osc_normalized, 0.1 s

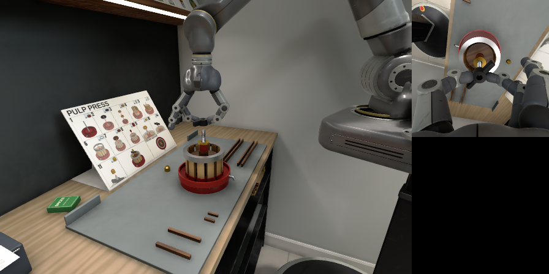R 441 340 220, 1 1 -100, 77 64 1, 22, tips 0 -25 157, 30 94 176, 0 20 160, -30 95 177. Base. Camera -89 778 429, 71 -61 -35, -65 -76 -2

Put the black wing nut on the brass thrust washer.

[-0.001, 0.003, -0.005, -0.008, -0.004, 0.003, 0.91, 0.000, 0.000, 0.000, 0.000, 0.000, 0.000, 0.000, 0.000, 0.000, 0.000, 0.000, 0.000, 0.000, 0.000, 0.000]
